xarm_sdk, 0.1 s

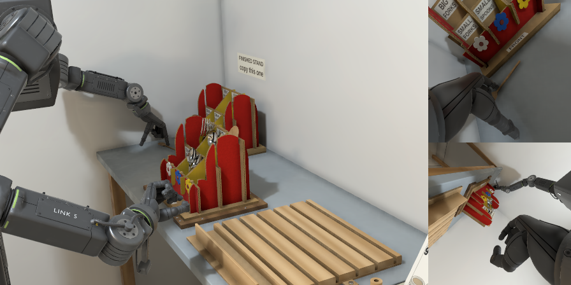R 318 -328 149, 99 13 -1, -13 99 11, 6, tips 14 26 90, 15 53 92, 5 36 62, -9 34 55, -18 33 50. L 471 531 -1, -17 -1 -99, -98 -4 17, 60, tips 13 11 103, 13 -87 105, 6 -37 62, -8 -34 55, -18 -32 50. Base. Camera 20 -1359 612, 32 90 -31, 93 -35 -6
right.set_servo_cartesian([318.4, -327.9, 148.7, 93.1, 83.4, 100.5])
right.set_gripper_position(63)
right.move_thumb(14.2, 26.1, 90.3)
right.move_index(14.7, 53.0, 91.8)
right.move_middle(5.1, 36.4, 62.0)
right.move_ring(-8.6, 34.2, 55.1)
right.move_little(-18.3, 33.1, 50.1)
left.set_servo_cartesian([471.4, 531.2, -1.4, 170.2, -0.2, -87.4])
left.set_gripper_position(632)
left.move_thumb(12.7, 10.7, 103.2)
left.move_index(12.9, -87.0, 104.5)
left.move_middle(5.6, -36.7, 62.2)
left.move_ring(-8.1, -33.6, 55.3)
left.move_little(-18.1, -32.4, 49.7)
base.move(0.0, 0.0, 0.0)

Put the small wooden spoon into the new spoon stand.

right.set_gripper_position(68)
right.move_thumb(14.3, 26.2, 90.3)
right.move_index(14.8, 52.2, 91.6)
right.move_middle(5.1, 36.6, 61.8)
right.move_ring(-8.6, 34.2, 54.6)
right.move_little(-18.0, 32.7, 49.8)
left.set_servo_cartesian([479.3, 531.4, 15.6, 171.3, 0.0, -86.2])
left.set_gripper_position(582)
left.move_thumb(12.7, 5.2, 104.2)
left.move_index(12.9, -81.5, 104.0)
left.move_middle(5.6, -36.8, 61.7)
left.move_little(-17.9, -32.5, 49.8)
